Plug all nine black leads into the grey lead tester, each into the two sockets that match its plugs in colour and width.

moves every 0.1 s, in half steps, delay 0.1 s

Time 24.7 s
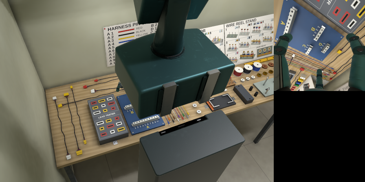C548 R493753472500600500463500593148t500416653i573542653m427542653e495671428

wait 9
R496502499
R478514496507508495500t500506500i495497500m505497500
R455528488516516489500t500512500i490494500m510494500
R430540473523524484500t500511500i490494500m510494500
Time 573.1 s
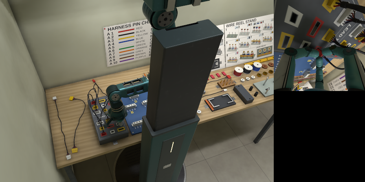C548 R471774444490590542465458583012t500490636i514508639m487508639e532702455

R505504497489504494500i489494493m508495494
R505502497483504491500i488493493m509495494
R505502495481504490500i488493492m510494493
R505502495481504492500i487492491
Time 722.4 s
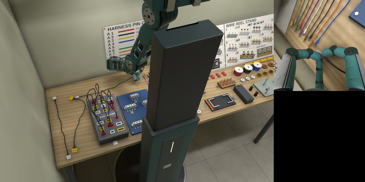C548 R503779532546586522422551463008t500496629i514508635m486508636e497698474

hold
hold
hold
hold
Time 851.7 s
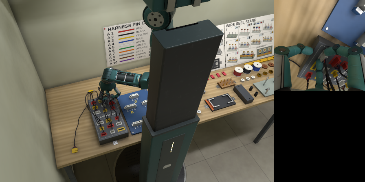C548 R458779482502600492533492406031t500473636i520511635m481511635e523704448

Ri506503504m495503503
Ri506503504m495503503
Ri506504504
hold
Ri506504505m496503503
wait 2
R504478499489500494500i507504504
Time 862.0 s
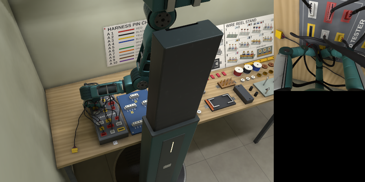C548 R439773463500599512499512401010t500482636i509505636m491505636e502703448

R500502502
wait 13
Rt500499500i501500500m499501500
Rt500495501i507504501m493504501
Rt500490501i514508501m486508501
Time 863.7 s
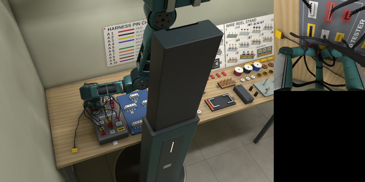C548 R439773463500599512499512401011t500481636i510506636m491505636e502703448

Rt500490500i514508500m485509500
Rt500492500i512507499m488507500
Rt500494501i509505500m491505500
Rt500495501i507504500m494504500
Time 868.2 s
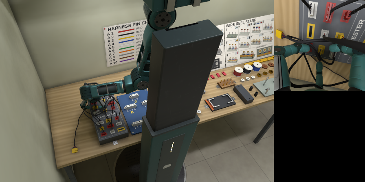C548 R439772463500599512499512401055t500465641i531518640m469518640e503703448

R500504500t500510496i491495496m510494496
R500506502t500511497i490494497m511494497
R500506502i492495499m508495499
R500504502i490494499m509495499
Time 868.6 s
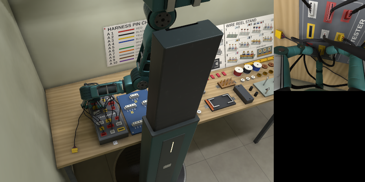C548 R439773463500599512499512401034t500475637i522513637m478513637e502703448

R500502502t500502500i495497500m505497500
R499502504t500506500i495497500m505497500
Rt500505500
Rt500505500
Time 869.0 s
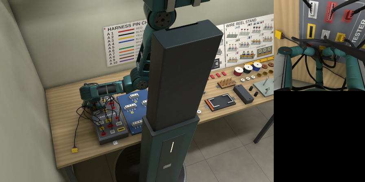C548 R439773463500599512499512401020t500480637i515509637m485509637e502702448

Rt500501498i497498498m503498498
Rt500507494i488493492m511494492
Rt500512492i483490487m517490487
Rt500500502i503502502m497502502
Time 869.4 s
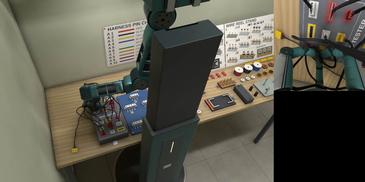C548 R439773463500599512499512401007t500486633i509505634m491505633e502702448

Ri506504504m493504505
Rt500496504i507504504m491505506
Ri505503503m496503503
Rt500498502i503502502m498501501
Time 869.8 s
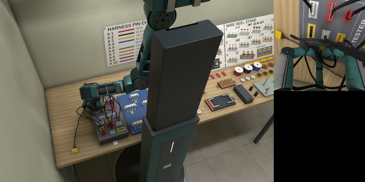C548 R439773463500599512499512401016t500485636i514508637m486508637e502702448

R500500500i502501501
R500498500
Rm500500499
Rt500499500i500500499
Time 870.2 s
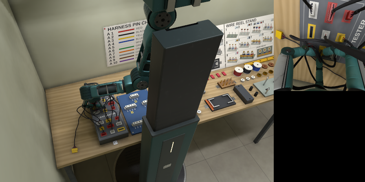C548 R439773463500599512499512401018t500483638i516509638m486508637e502703448

Ri499499499
R502500500
Ri498499499
hold
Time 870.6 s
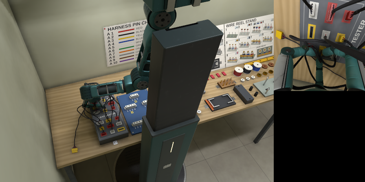C548 R439773464500599512499512401017t500483637i515509637m486508636e502703448

Rt500500499
hold
hold
hold
R498502502506496501500t500500501
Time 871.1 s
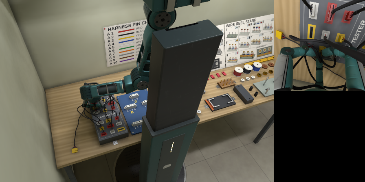C548 R439773464500599512499512401016t500484636i514508636m486508636e503703448

R498502502510492500500i499499500
R498504500508494499500m500500501
R498506500
R500508502m501500500
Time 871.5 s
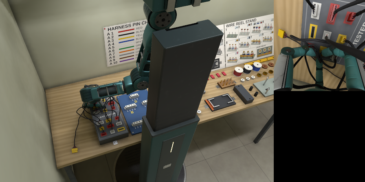C548 R439773464500599517502517402016t500484637i514508637m486508636e502702448

R500510502
R500512500
R502512500
R502514500
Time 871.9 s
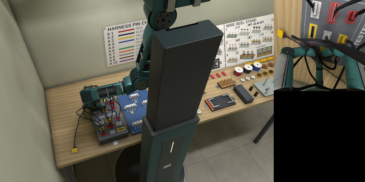C548 R439774464500598518502518402015t500484637i513508636m487508636e502702447

R502516502
R502516502i500500501
R502518502m499500502
R502518502
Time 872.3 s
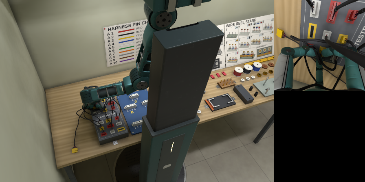C548 R439775463500598517502517402015t500484637i514508635m487508635e501702447

R502520502i500500502m499501503
hold
Ri500500503m499501504
hold
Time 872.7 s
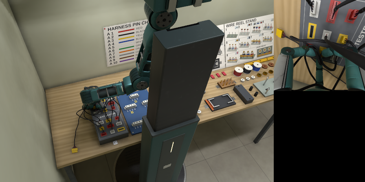C548 R439775463499598517502517402015t500484637i514508635m487508634e501702447

Rt500501500i500500504m498501505
R504518503
R504512503i500500504m498501505
R503504505i500500504m498501505
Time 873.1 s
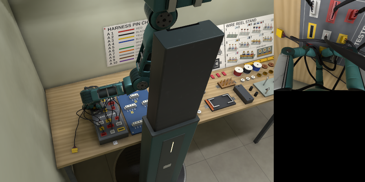C548 R439775463499598517502517402014t500485636i514508635m487508635e501702447

R501498504t500499500m497501505
R501494504
R502492502
R502492502m498501501
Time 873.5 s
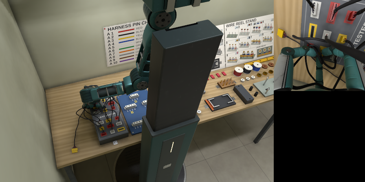C548 R439773464500599517502517402016t500484636i514508639m485508640e502703447

Ri500500499m501500497
hold
Ri500500498
Rm501500499
Rt500498500i502501499m499501499
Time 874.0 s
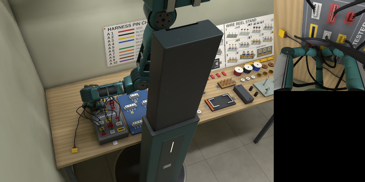C548 R439773464500598517502517402015t500484636i513508638m486508637e502703448

R500500498491510502500t500494500i506503499m495503499
R501500494481522503500
R499502494477526502500i505503500
R499502496477526502500i504502500
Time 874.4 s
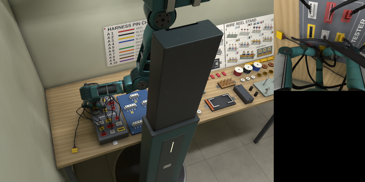C548 R439773463500599511495511401024t500479636i517510636m483510636e502702448

R499500496486518499500
R500500498m499501501
Rt500499501
Ri500500501
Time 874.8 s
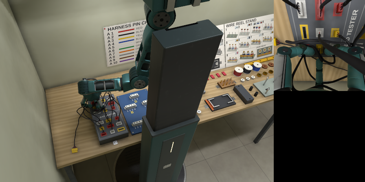C548 R439773462500600500482500402028t500478636i520512636m481511636e500702449

hold
hold
hold
Ri499500500
R500502502
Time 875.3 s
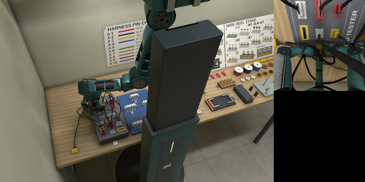C548 R439773462500600500482500402029t500478637i520512637m481511637e500702449

hold
Rt500500499i499500500
Rm500500499
hold
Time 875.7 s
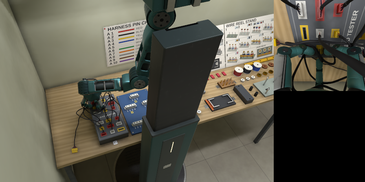C548 R439773462500600500482500402027t500478636i519511636m481511636e500702449

R500502500
R500506500t500500501
R500510500
R500512500m499500501
R500512500
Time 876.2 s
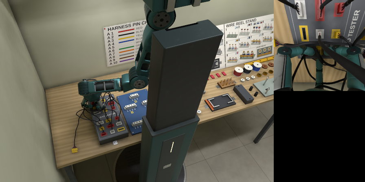C548 R439775462500600500482500402027t500479636i519511636m481511636e500702449

R500508500
R500506500
Rt500499501
hold
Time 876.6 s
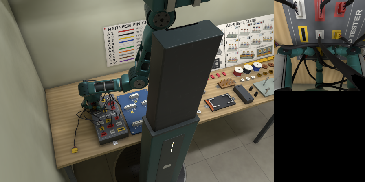C548 R439776462501600500482501402027t500479636i519511636m481511637e499702449

hold
Rt500504501i496498500m504497500
R500502500500500502500
Rt500504500i496498500m505497500
Rt500504500i496497500m505497500
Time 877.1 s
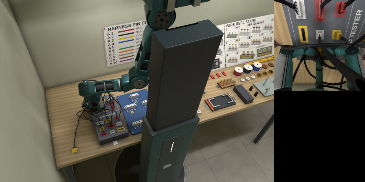C548 R439776462500600500482500402020t500482637i516509637m484509637e500702449

Rt500504500i496497500m501500500
Rt500504500i496497500
Rt500504500i495497500
Rt500504500i500500499
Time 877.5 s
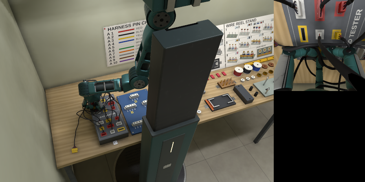C548 R439776462500600500482500402013t500487636i512507637m485509637e500702449

Rt500501499i497498498m504498498
Rt500506495i490494493m510494494
Rt500510492i485491488m515491489
Rt500512491i483490486m516491487
hold
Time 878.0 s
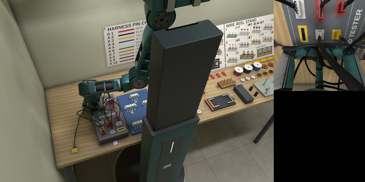C548 R439776462500600500482500402012t500488637i512507637m486508637e500702449

hold
hold
R502500500
R502498500
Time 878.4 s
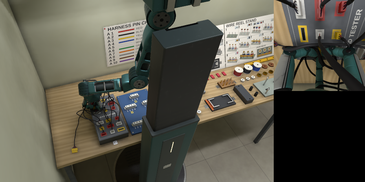C548 R439776462500600500482500402011t500488637i512507637m487508636e500702449

R502496500
hold
hold
hold
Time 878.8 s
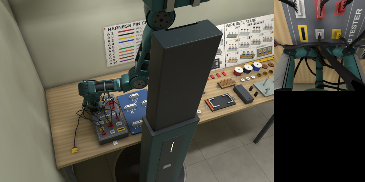C548 R439776462500600500482500402010t500488637i512507637m488507636e500702449

hold
hold
R502496500
R502494500
R502492502
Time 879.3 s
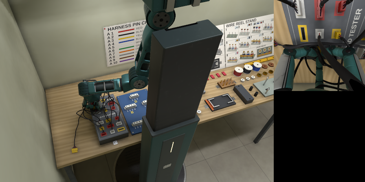C548 R439776462500600500482500402010t500488637i512507638m488507636e500702449

hold
R504494503
Rt500513490i482490485m512493490
hold
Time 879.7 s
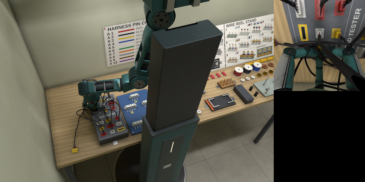C548 R439775462500600500482500402008t500488637i512507638m491505634e500702449

hold
hold
R502500500
R502502500
R500506500t500512492i484491487m510494493
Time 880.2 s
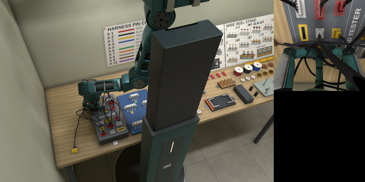C548 R439775462500600500482500402008t500488637i512507638m491505634e500702449

R500508500t500513491i482490486m511493492
R500510500t500513490i482489485m512493491
R500512500
R502512500
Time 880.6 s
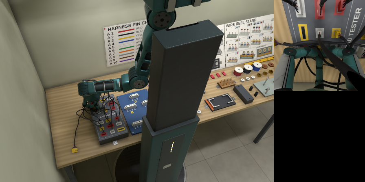C548 R438775462500600500482500402008t500488637i512507638m492505633e499702449

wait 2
Rt500511492i484491487m509495494
R504508503t500502496i493496493m501500499
Rt500492500i504502498m491505503
R506506503t500489500i508505499m488507504
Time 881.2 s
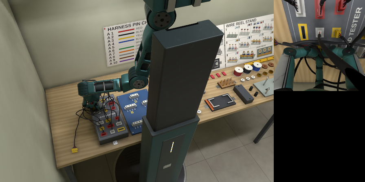C548 R438775462500600500482500402007t500487637i512507637m492505633e499702449

Rt500489501i510506501m488507504
Rt500491500i509505501m494504501
Rm497502501
Rt500495501
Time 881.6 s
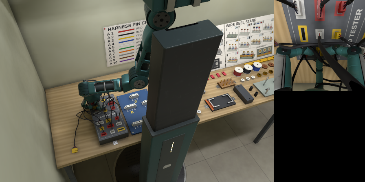C548 R439776462500600500482500402029t500477636i520512636m481511636e500702449

Rm498501501
Rt500498502
Rt500502501i499500500m502499499
Rt500505499i495497498m506497497
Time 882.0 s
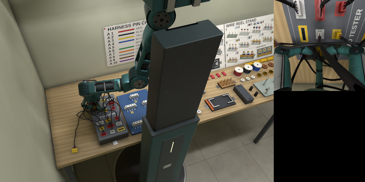C548 R439776462500600500482500402033t500474636i522513636m480512637e500702449

Rt500508496i491495495m509495494
R498496500t500506497
R498492500t500503500i497498499m503498499
R500488500t500494504i506504505m492505505
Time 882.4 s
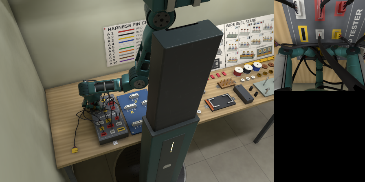C548 R439776462500600500482500402016t500482633i515509632m488507632e500702449

R502488498498502500500t500494503i508505506
R502492498i508505505
Ri505503503
R500500500
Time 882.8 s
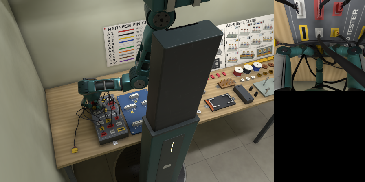C548 R439773462500600499481499402030t500477636i521512637m481511636e500702449

R500500500498502500500
R500498498489508494500
R502496498479514490500i500500499
R502496498476518487500t500499501i499499499
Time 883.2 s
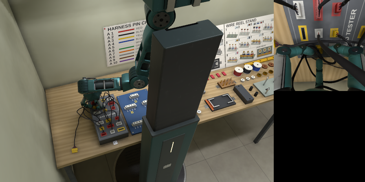C548 R439773462502600496479496402032t500477636i523513639m480512636e499702449

R504496499474520487500
R504498499474520489500i498499499
R504498499474520489500
R504498499474520487500i499499499
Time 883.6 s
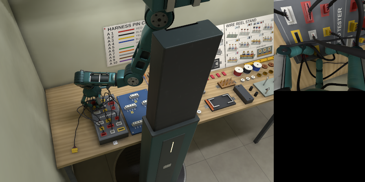C548 R440773461508597476464480409031t500476637i522513638m480511636e494701452

R504498499478518488500
R502498500487512494500
Rt500501500
Rt500501499m499501501
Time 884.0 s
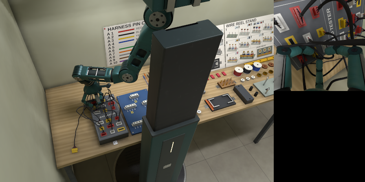C548 R441772460511591460451470418031t500476637i521512637m480511636e489699456

R500500498
hold
hold
R500506500
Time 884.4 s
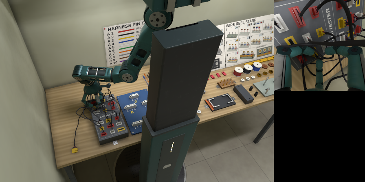C548 R441772460511591460451470418030t500477636i521512637m480512637e489699456

R500510500
R500510500
R500508500m499500500
R500506500t500499501
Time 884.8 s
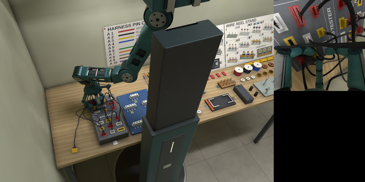C548 R441773460511591460451470418030t500478635i521512637m480512637e489699456

Rt500498502
hold
Rt500498503
Rt500497503m500500499
